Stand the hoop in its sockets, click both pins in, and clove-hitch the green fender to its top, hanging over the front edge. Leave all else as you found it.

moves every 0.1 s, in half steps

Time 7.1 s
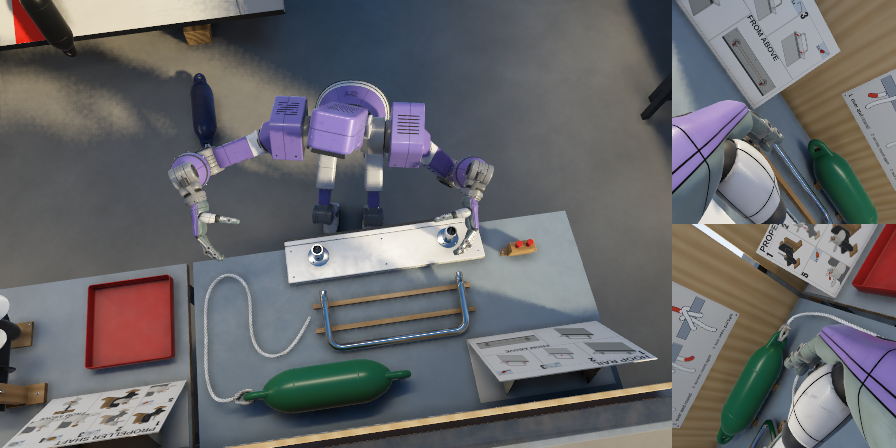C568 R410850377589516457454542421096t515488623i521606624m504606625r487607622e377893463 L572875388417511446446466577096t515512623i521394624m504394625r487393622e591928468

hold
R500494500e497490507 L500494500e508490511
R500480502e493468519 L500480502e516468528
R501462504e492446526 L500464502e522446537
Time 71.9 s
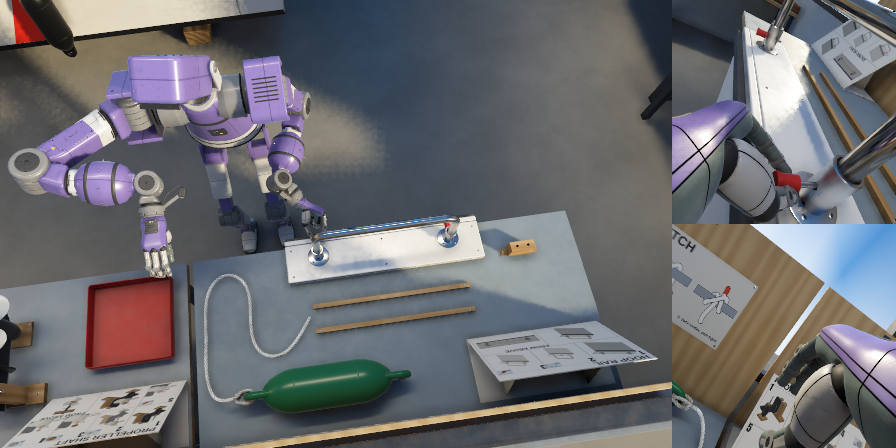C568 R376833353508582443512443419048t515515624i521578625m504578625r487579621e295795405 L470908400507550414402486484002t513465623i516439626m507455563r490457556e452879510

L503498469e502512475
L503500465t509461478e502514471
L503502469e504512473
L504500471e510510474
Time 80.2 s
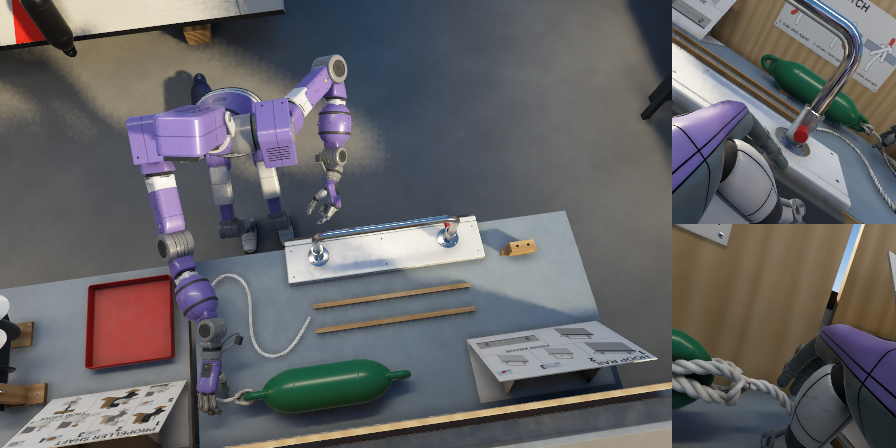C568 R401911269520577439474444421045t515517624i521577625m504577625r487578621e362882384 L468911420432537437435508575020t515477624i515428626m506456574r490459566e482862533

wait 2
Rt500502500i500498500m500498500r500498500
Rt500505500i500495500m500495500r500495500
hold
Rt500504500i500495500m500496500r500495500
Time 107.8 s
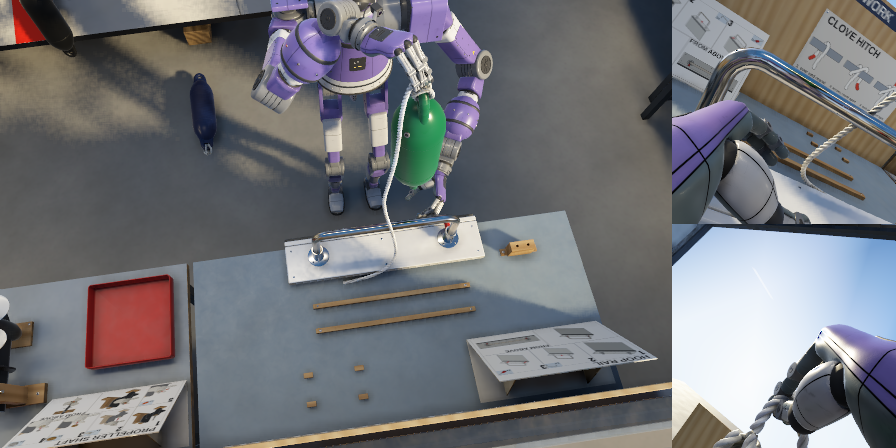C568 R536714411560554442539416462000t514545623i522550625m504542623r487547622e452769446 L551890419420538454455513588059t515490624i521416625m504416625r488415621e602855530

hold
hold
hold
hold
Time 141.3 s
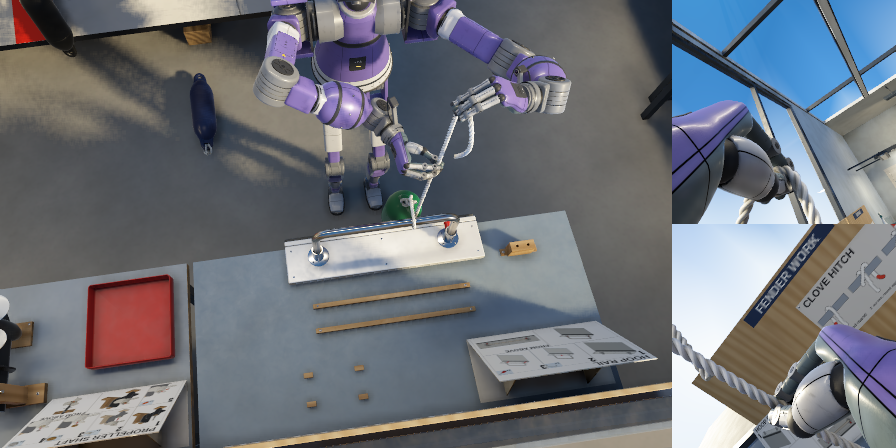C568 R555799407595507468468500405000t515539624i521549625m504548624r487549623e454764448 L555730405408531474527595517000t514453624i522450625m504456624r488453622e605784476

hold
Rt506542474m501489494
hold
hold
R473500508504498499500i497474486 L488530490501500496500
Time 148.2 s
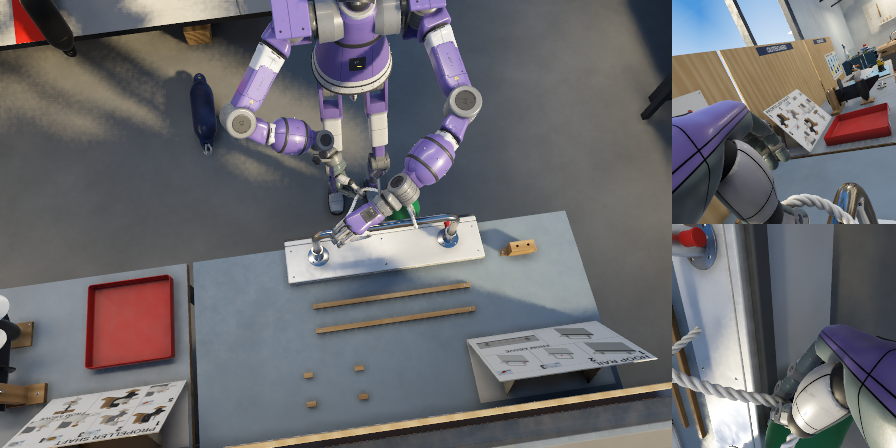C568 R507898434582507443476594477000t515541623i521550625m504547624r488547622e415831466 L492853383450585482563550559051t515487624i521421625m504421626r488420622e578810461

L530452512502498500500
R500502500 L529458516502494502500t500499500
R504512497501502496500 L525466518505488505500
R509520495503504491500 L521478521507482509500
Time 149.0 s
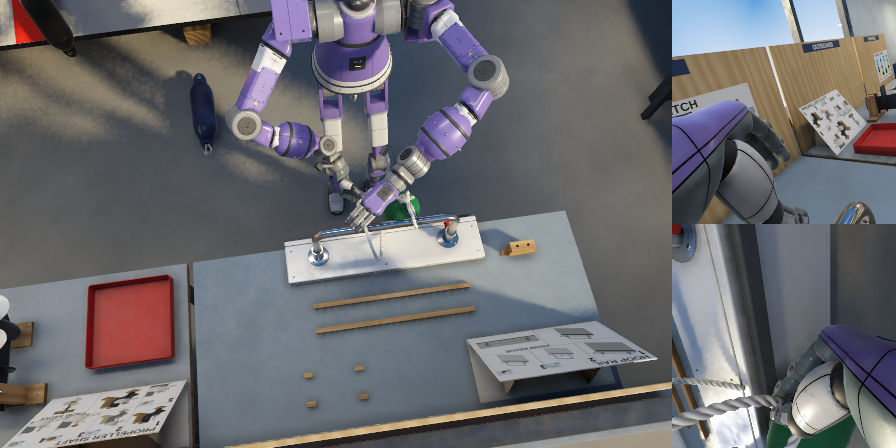C568 R510904431581502441483596479000t515541623i521550625m504547624r488547622e419836467 L502841391445580476539550577050t515486624i521421625m504421626r488420622e590784465

R515524492503504491500 L520502527512466514500e510468511
R517520489501502492500 L518496528512466514500e516486512
R517522489501500494500 L519498530512466514500e522502513
R515520490501500494500 L517500530512468514500e524516513
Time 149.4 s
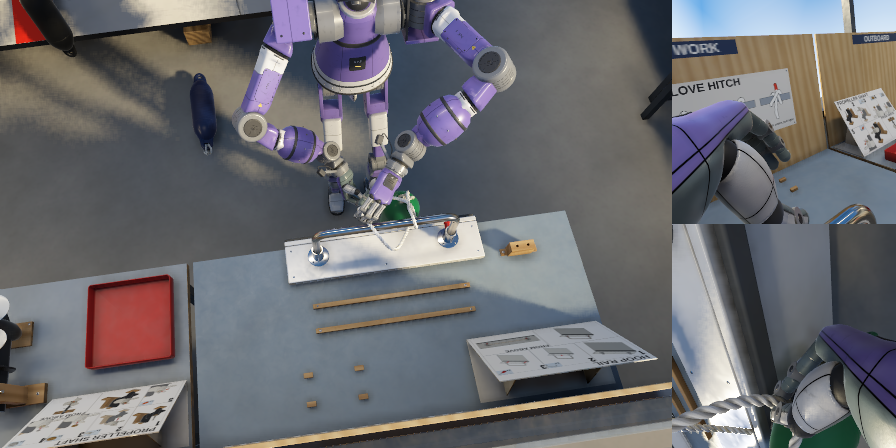C568 R514909429580498440488597481000t515541623i521550625m504547624r488547622e423841468 L507841397444576468513546588050t515486624i521421625m504421626r488420622e593781467

R507512493 L517500530513468516500e526530512
L516502528513468516500e526540510
L514506528513468516500
L514506528513468516500t500497500i500503500m500503500r500503500
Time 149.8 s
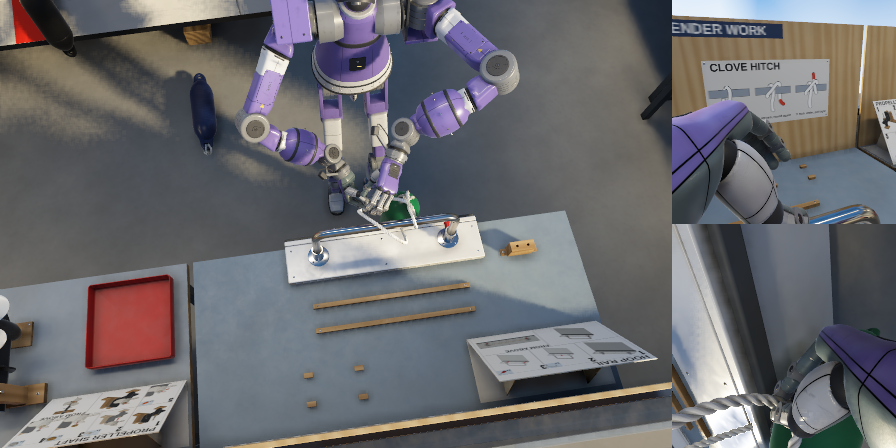C568 R515910428580497439490598481000t515541623i521550625m504547624r488547622e424843469 L510841403443573462486537592050t515486624i521421625m504421626r488420622e598788470

L514506524511468519500t500491500i500508500m500509500r500508500
L514510524511468519500t500496499i500502500m500502499r500506500
L514514524511470519500t501482497i500509499m500505499r500506500
L514514526511470521500t500498500i500503500m500504500e503546504
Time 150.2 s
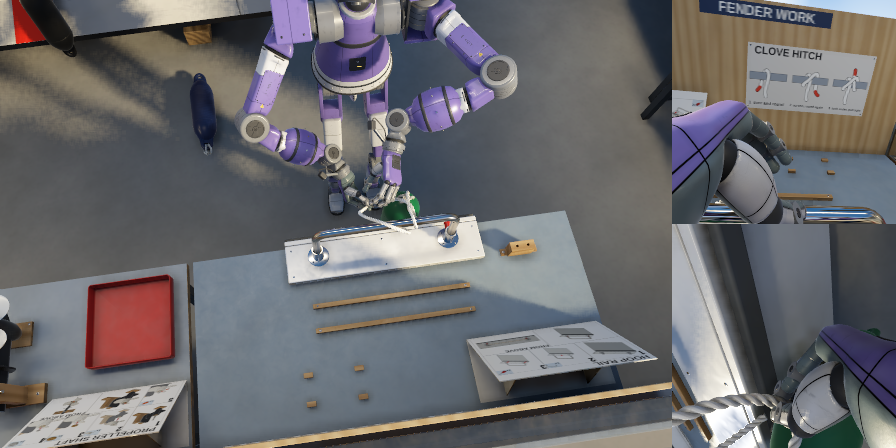C568 R515910428580497439489598481000t515541623i521550625m504547624r488547622e424843469 L513843408443569455461526588037t515478624i521426625m504426625r488427622e599793470

L514518524512470523500t500498500i500504500m500504500r500504500e503558506
L512520523511470521500t499503501i500502500m500504500e501568508
L512522523511470521500t501485497i499508499m500503499e500576512
R500500500 L513522522512470523500t500501500i500501500m500502500e496582517
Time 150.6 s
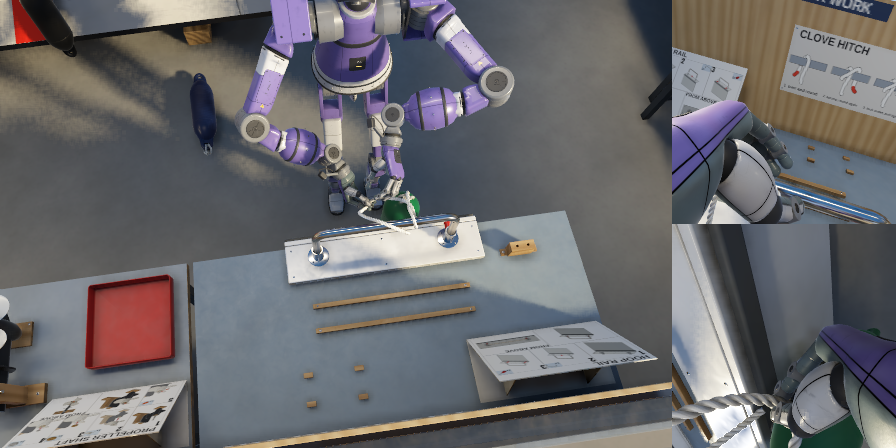C568 R515910428580497439489598481000t515541623i521550625m504547624r488547622e424842469 L516846413444564448439511579026t515473624i521432625m504431625r488431622e600807472

L513522522510470523500t501492498i500504499m500503499e495582521
L512522523510470523500t499507502i500497501m500500501e489580522
L512522523510470523500i500498501e484578525
L512524523510470523500e482578527
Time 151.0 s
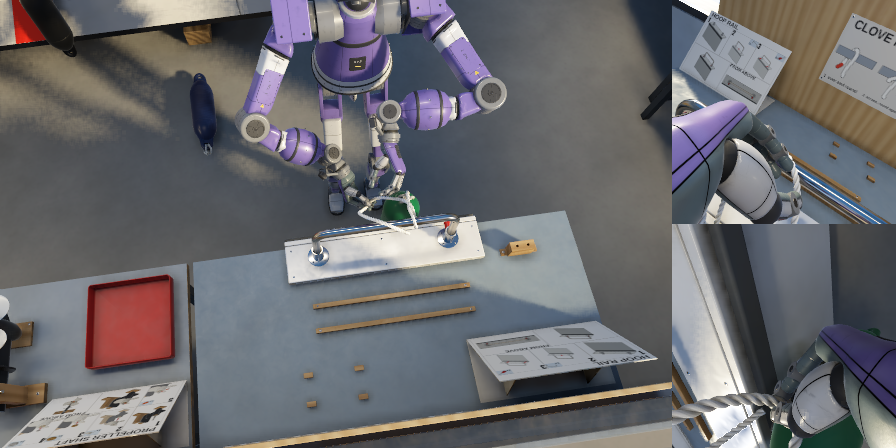C568 R515910428580497439489598481000t515541623i521550625m504547624r488547622e424842469 L519851417446559440423494563025t515472624i521433625m504432625r488431622e598824476

L510522523510470523500e478576530
L509522521511472521500t500501500e475574532
L508512513506482511500e483544521
hold
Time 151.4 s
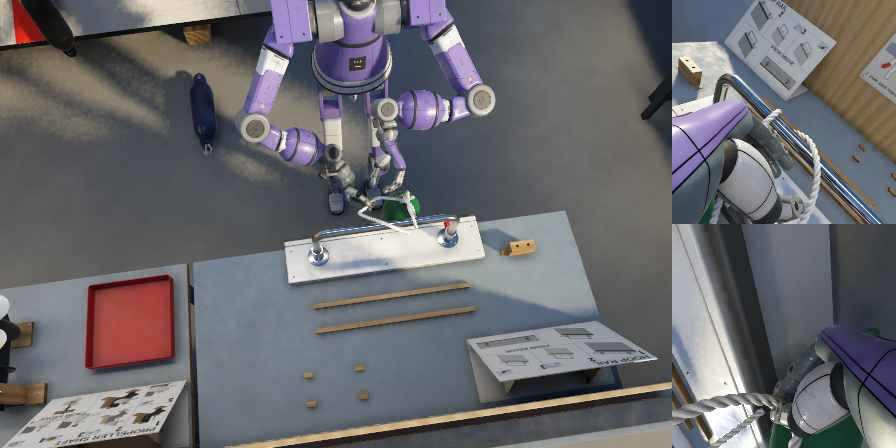C568 R515910428580497439489598481000t515541623i521550625m504547624r488547622e424842469 L521855421450556434415479548027t515474624i521432626m504432626r488431622e594837482

hold
hold
hold
L500516488503490491500t500502500i500498500m500498500r500498500e475518496
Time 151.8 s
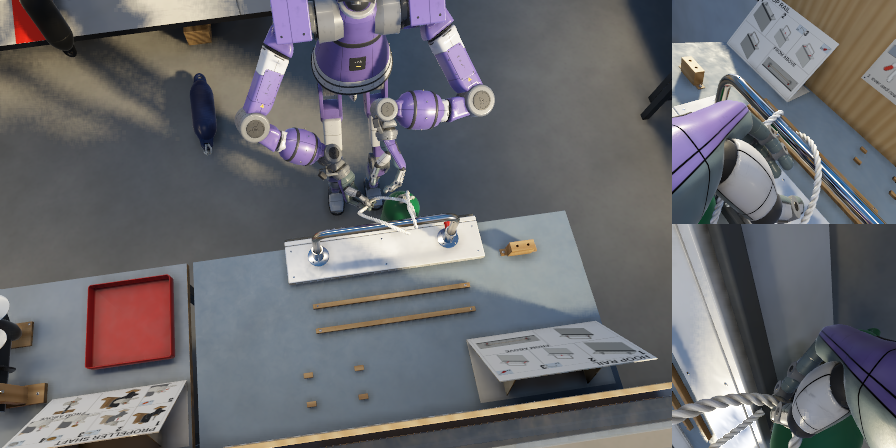C568 R515910428580497439489598481000t515541623i521550625m504547624r488547622e424842469 L522855421451556434414480546028t515474624i521432626m504432626r488431622e594837482

L501530478505480481500t500508500i500492500m500492500r500492500e448534492
L500538474505476477500t500513500i500487500m500487500r500487500e436538491
L500536474505476477500t500517500i500484500m500483500r500485500e436534491
L502538475505476477500t500517500i500484500m500483500r500484500e434532494
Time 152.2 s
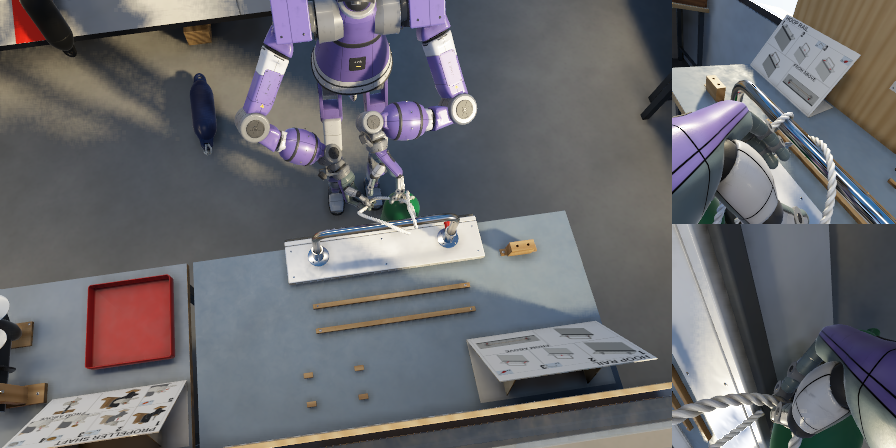C568 R515910428580497439489598481000t515541623i521550625m504547624r488547622e424842469 L523863415472565430405493530057t515489625i521417626m504417626r488417622e582844481

L502538475504476475500e435528496
L502536473504476475500e435522496
L502538473507476477500
L502538473505476477500
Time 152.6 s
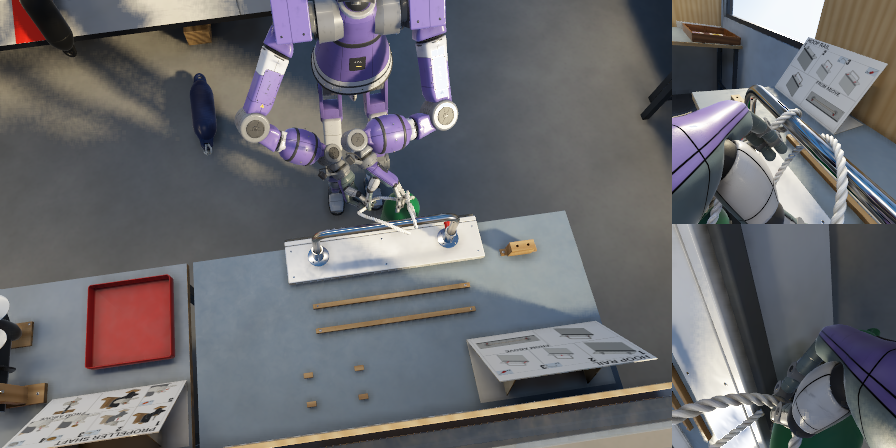C568 R515910428579497439489598481000t515541623i521550625m504547624r488547622e424843469 L524871410497571430401509514074t515498625i521409626m504408626r488408622e568849479

L502534473505476477500e436504491
L502532475503478481500
L505530477504482487500t500504500i500496500m500497500r500496500
L509526478503486491500t500509500i500491500m500491500r500491500
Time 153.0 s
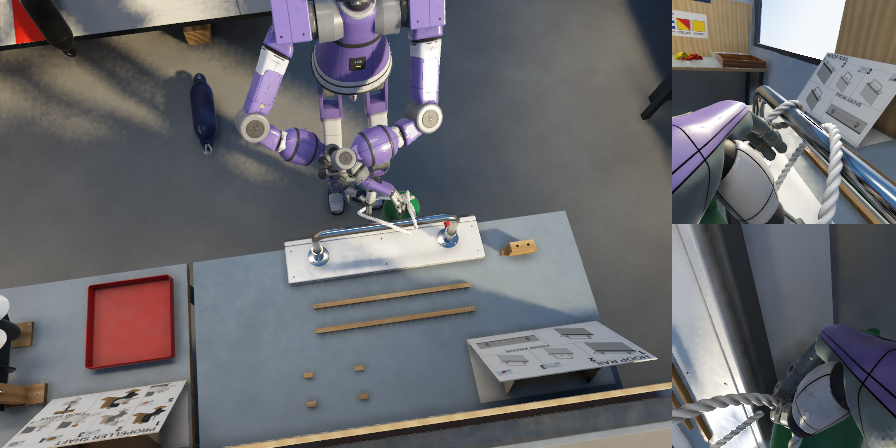C568 R515910428579497439489598481000t515541623i521550625m504547624r488547622e424842469 L526878405516572433402521499078t515500625i521407626m504407626r488406622e556849477

L511522478501488496500t501514499i500487499m500486500r500486500
L509520480500492500500i500490498
L509518482500492502500
L506512489
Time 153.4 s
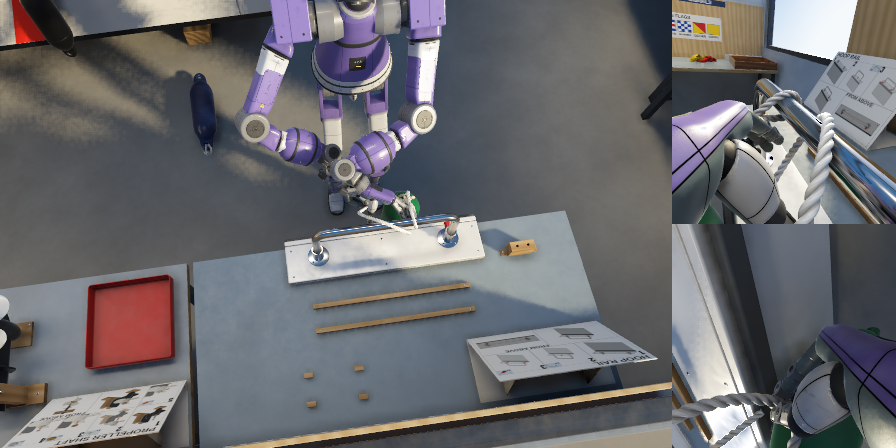C568 R515910428579497439489598481000t515541623i521550625m504547624r488547622e424842469 L528882401521573434403522492096t516512623i521395624m504394626r488394622e551848476

Li500499500m500499499
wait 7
Lm500499500
hold
hold
hold
hold
hold
hold
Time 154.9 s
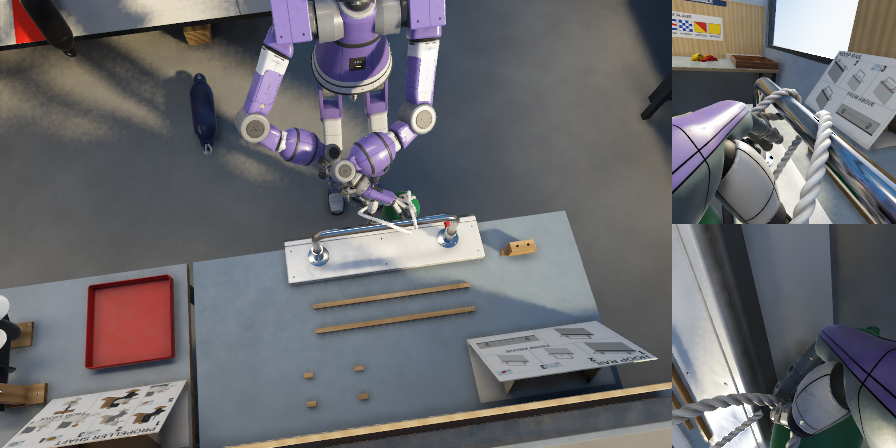C568 R515910428580497439489598481000t515541623i521550625m504547624r488547622e424842469 L528882401521573434403521493096t516512623i521394624m504393626r488394622e551848476

Lm500500501
hold
hold
Lm500501500
hold
hold
hold
hold
Lm499500499
hold
hold
Lm500499500
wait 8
Lm501499500
hold
hold
hold
hold
hold
hold
hold
L505504491498498500500m499500500
L508508485494496499500e495490491
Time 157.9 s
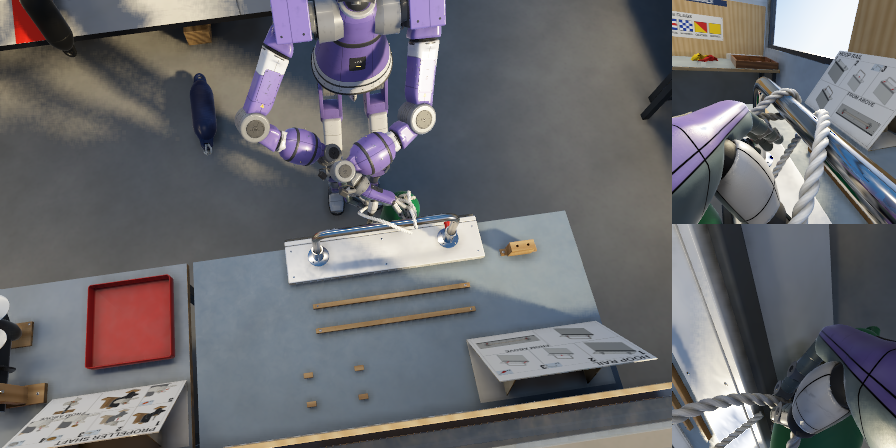C568 R515910428580497439489598481000t515541623i521550625m504547624r488547622e424842469 L528883400521572434403521492096t516512623i521394624m504393625r488394622e550848476

L511508482492494499500m499501500
L511508482492494499500
L510510484494496499500
L510512486494498499500
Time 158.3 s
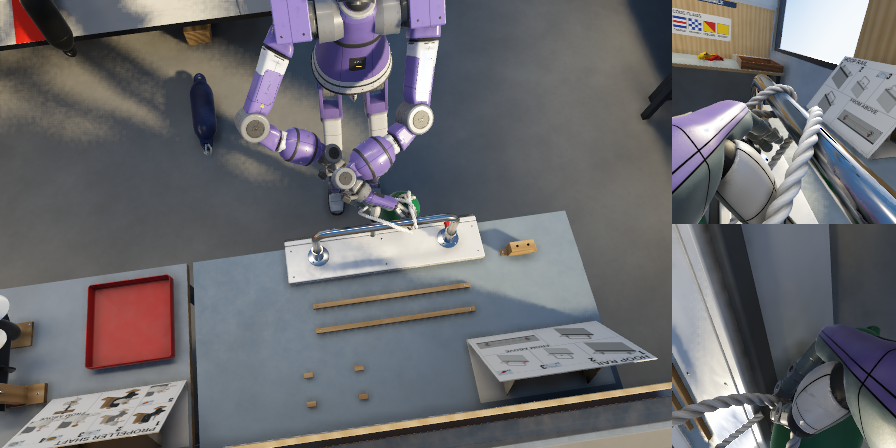C568 R515910428579497439489598481000t515541623i521550625m504547624r488547622e424842469 L531884396525568431403522487096t516512623i521394624m503394625r488394622e548846475

L509514491496502499500m501500500
L507518495498504500500
L507520495498506500500
L508518497498506500500
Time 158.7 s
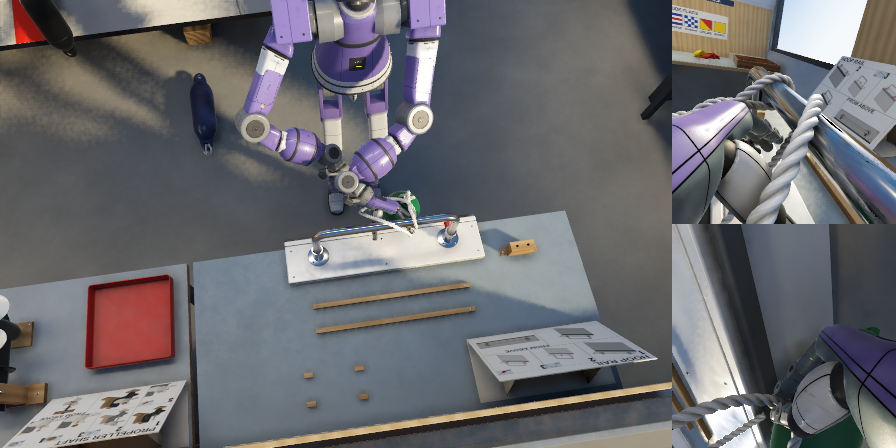C568 R515910428580497439489598481000t515541623i521550625m504547624r488547622e424842469 L532888394523567429403522489096t516512623i521394624m504394625r488394622e549847476

L510518497498506500500
L510518497498506500500
L508520497500506500500
L506518497500506500500
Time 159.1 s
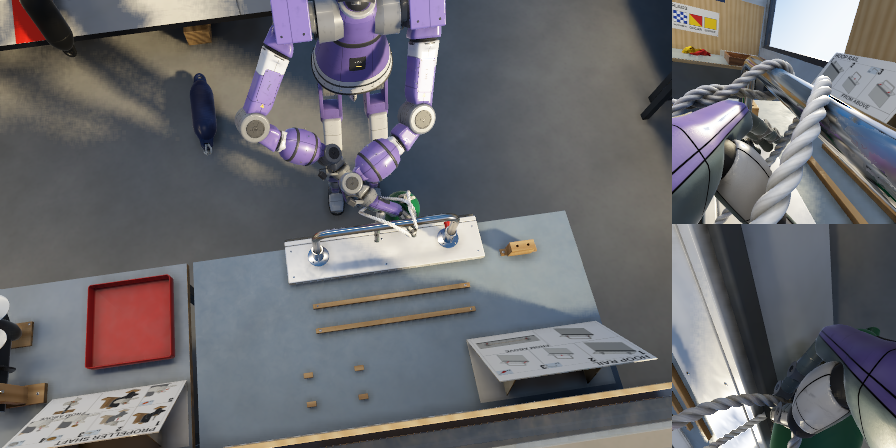C568 R515910428580497439489598481000t515541623i521550625m504547624r488547622e424842469 L534891394520566427403521492096t516512623i521394624m504394625r488394622e551849477

L506510499
hold
L500500500
hold
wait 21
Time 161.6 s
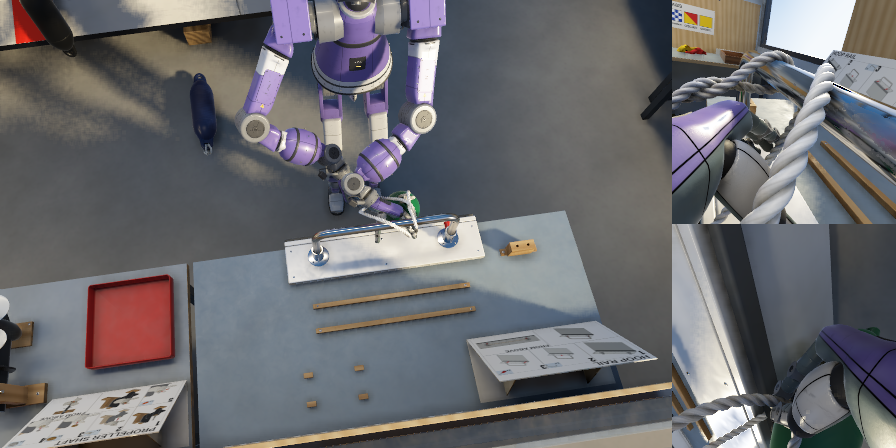C568 R515910428580497439489598481000t515541623i521550625m504547624r488547622e424842469 L535893394519566427403521494096t516512623i521394624m504394625r488394622e551849477

L501504496
L505506493
L505508491
L503506491
